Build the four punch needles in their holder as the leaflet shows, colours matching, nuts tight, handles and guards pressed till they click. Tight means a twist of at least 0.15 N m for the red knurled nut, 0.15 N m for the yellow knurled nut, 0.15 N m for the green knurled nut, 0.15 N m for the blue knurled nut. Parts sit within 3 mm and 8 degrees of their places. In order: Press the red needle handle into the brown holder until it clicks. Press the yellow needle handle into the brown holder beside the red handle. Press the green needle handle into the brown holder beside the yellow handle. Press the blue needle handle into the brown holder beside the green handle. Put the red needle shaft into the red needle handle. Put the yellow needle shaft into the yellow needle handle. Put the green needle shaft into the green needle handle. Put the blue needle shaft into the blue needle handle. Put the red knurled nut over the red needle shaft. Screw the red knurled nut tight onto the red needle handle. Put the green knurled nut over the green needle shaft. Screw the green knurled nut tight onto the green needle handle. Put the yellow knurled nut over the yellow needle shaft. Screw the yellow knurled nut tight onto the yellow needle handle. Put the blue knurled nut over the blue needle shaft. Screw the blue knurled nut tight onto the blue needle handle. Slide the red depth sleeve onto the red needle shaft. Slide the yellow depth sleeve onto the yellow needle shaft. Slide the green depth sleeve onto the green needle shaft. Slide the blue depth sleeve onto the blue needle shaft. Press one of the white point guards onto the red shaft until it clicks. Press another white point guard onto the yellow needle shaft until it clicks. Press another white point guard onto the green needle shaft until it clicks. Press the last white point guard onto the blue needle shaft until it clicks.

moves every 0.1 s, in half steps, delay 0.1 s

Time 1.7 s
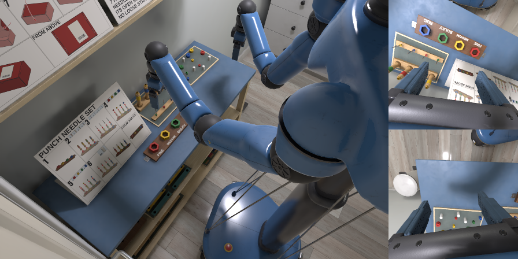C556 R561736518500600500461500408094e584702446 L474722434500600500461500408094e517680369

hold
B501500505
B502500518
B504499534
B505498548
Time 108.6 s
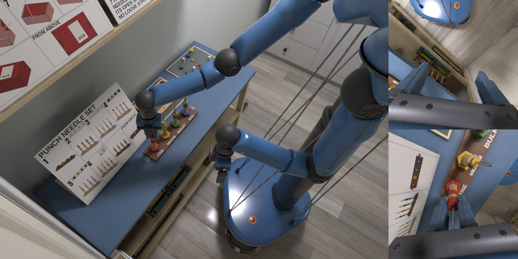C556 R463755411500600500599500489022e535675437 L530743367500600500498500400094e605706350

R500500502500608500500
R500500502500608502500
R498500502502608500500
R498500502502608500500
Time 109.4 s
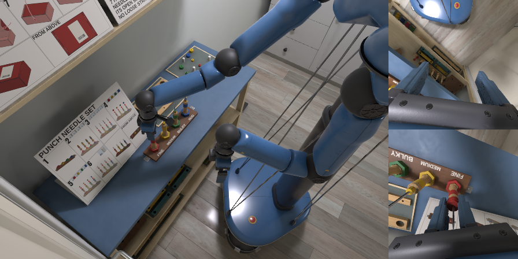C556 R463755410500600500479500402022e535675437 L530743367500600500498500400094e605706350

R500500502502610502500
R498500502502608502500
R498500502500608500500
R499500504500608502500
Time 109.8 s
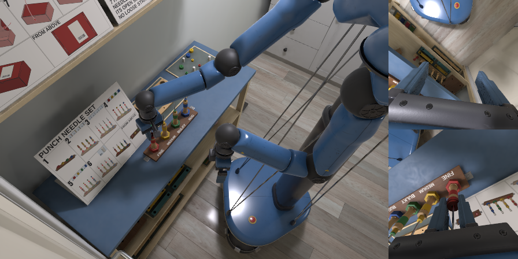C556 R463756410500600500413500451022e535675436 L530743367500600500498500400094e605706350

R499500504502608502500
R500500502502608500500
R500500502502608500500
R500500502502608500500
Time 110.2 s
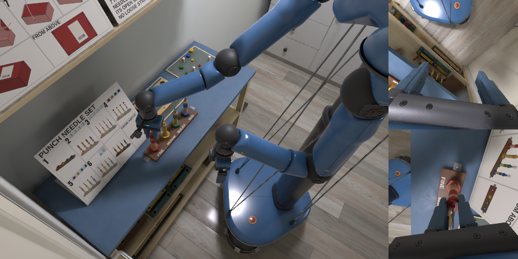C556 R463756410500600500405500532022e535675436 L530743367500600500498500400094e605706350

R500500502502602500500
R500500502502562500500
R500500502502520500500
hold
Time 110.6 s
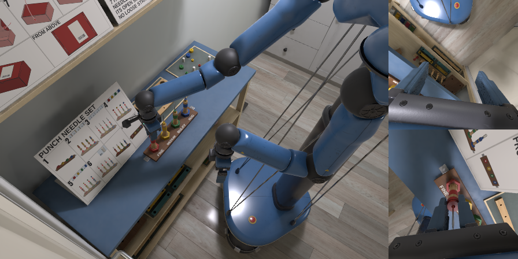C556 R463756410500600500446500584022e535675436 L530743367500600500498500400094e605706350

hold
R500500502500500500510
R500500502500500500508
hold
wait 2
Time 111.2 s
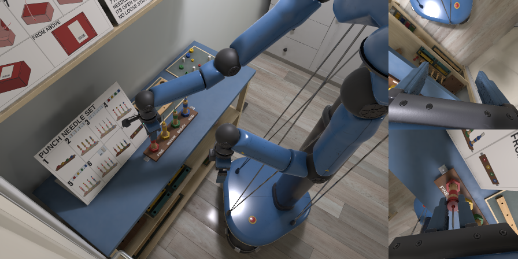C556 R463756411500600500448500585027e535675436 L530743367500600500498500400094e605706350

hold
R502498500500492500500
R502498500500456500500
R500500500500418500500
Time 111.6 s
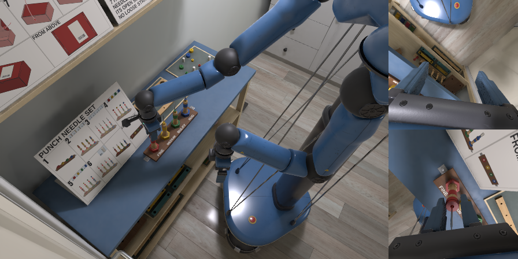C556 R463756411500600500445500584030e535675437 L530743367500600500498500400094e605706350

R500500500500402500500
R500500500500398500500
R500500500500398500500
R500498500500400500500
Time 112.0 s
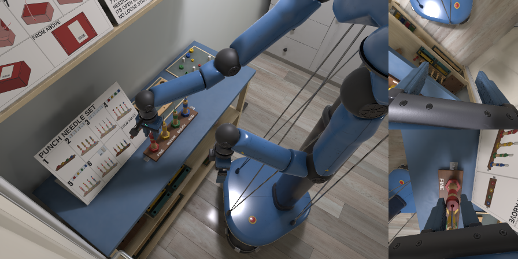C556 R463756411500600500404500529030e535675437 L530743367500600500498500400094e605706350

R502498500500400500500
R502500500500398500500
R500500500500398500500
R500500500500398498500
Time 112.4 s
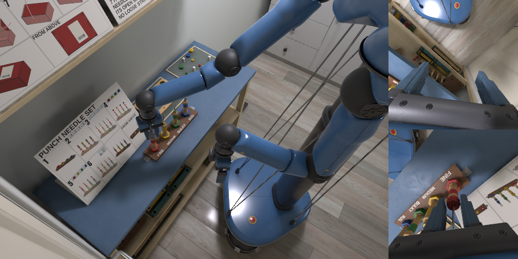C556 R463756411500600500412500453030e536676437 L530743367500600500498500400094e605706350

R500500500500398498500
R500498500500400500500
R500498500500400500500
R500500500500398500500
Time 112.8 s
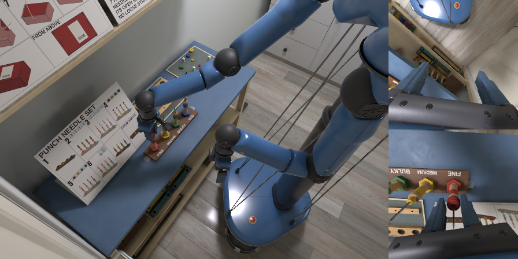C556 R463756411500600500471500404030e535675437 L530743367500600500498500400094e605706350

R500500500500398500500
R502500500500398500500
R502500500500398498500
R500500500500400498500
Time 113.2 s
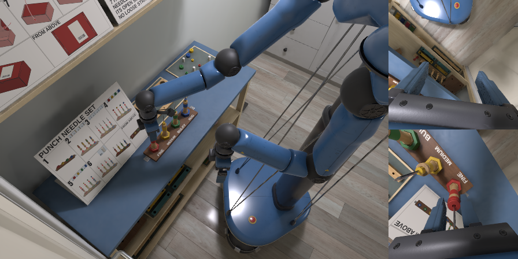C556 R463756411500600500548500412030e535675437 L530743367500600500498500400094e605706350

R498498500500400500500
R500498500500398500500
R502498500500398500500
R502500500500400500500
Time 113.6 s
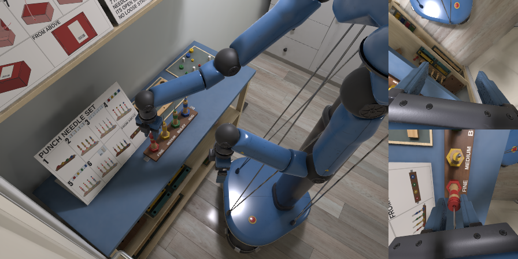C556 R463756411500600500596500471030e535675436 L530743367500600500498500400094e605706350

R500500500500398500500
R500500500500406500500
R500500500500442500500
hold
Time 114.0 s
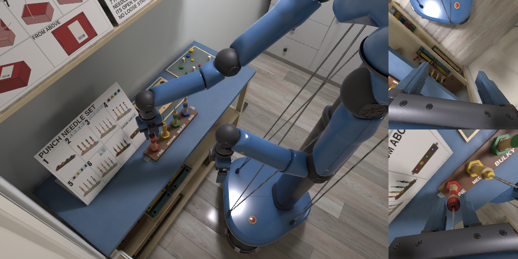C556 R463756411500600500589500545030e535675436 L530743367500600500498500400094e605706350

hold
R500498500500500500482
hold
hold
hold
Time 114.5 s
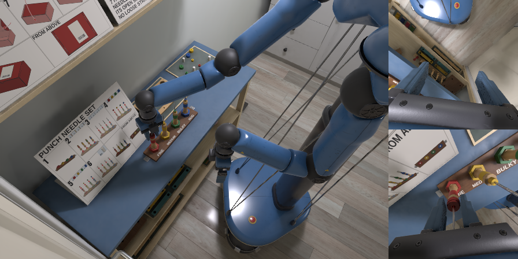C556 R463756411500600500585500553030e535675436 L530743367500600500498500400094e605706350

hold
hold
R500500500500508500500
R500500500500544500500
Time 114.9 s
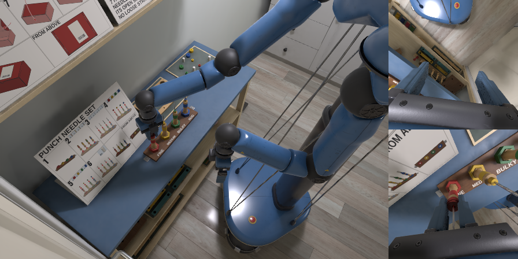C556 R463756411500600500585500552022e535675437 L530743367500600500498500400094e605706350

R500500500500582500500
R500500500500600500500
R500500500500602500500
R500500500500602500500
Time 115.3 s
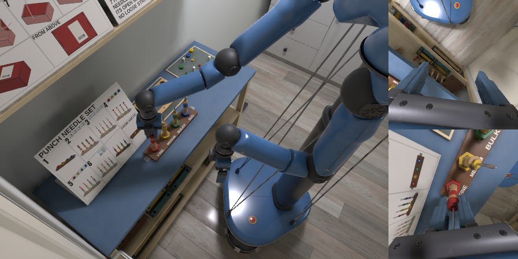C556 R463756411500600500600500492022e535675436 L530743367500600500498500400094e605706350

R498500500500602502500
R498500500500602502500
R498500500500602500500
R498500500500602500500
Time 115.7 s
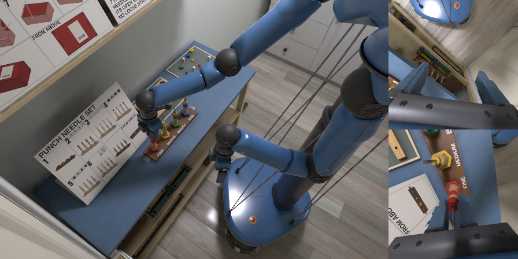C556 R463756411500600500565500424022e535675437 L530743367500600500498500400094e605706350

R498500500502602502500
R496500501502602502500
R496500501500602502500
R496500501500602502500
